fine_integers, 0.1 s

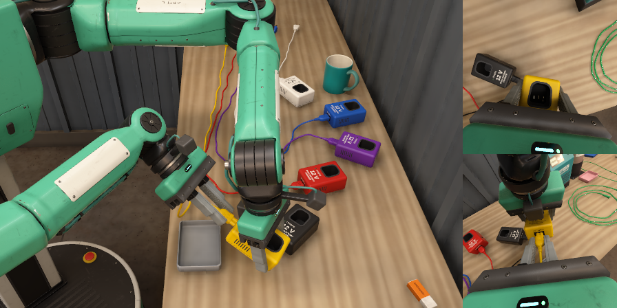R 550 250 155, 75 21 -63, 26 -96 0, 18. L 645 275 107, 16 5 -99, 26 -97 0, 65. Camera 928 -131 795, -50 54 -68, 73 68 0
54957,24974,15534,-27084,-3597,-12970,1816,64473,27515,10707,-30783,-4074,-2577,6491

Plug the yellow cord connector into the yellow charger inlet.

55617,25108,15260,-27112,-3562,-12995,17,64283,27443,10892,-30808,-4052,-2479,5495
